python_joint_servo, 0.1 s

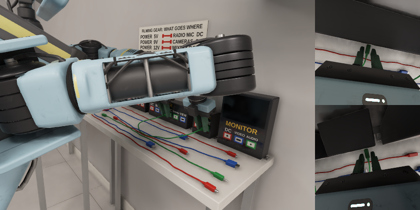R joints 134 40 -109 95 -98 68 -122, 622 -226 49, 37 -1 -93, -2 -100 1, 20. L joints 132 3 -109 72 -92 69 -110, 626 -21 49, 37 0 -93, -1 -100 -1, 21. Torso joints 380. Base. Camera 17 -624 309, 66 71 -25, 74 -67 5
right.servo_j([2.337, 0.698, -1.908, 1.654, -1.709, 1.179, -2.128])
right.gripper.move(0.020)
left.servo_j([2.312, 0.050, -1.900, 1.262, -1.613, 1.208, -1.911])
left.gripper.move(0.021)
torso.move(0.380)
base.move(0.000, 0.000, 0.000)

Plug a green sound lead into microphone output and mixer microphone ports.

right.servo_j([2.339, 0.699, -1.907, 1.653, -1.707, 1.181, -2.130])
right.gripper.move(0.026)
left.servo_j([2.313, 0.050, -1.900, 1.261, -1.612, 1.209, -1.912])
left.gripper.move(0.026)
